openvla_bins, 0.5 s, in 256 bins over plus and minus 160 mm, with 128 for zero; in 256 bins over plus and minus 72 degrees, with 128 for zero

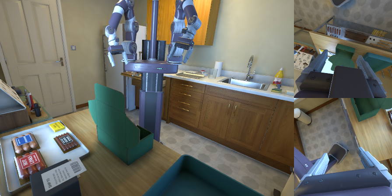R -187 -240 997, 29 95 7, -78 28 -56, 94. L 185 -239 871, -42 90 12, 70 41 -58, 94. Base. Camera 469, 4 -94 -34

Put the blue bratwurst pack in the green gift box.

128 128 128 128 128 128 255 128 128 128 128 128 128 255 92 37 162
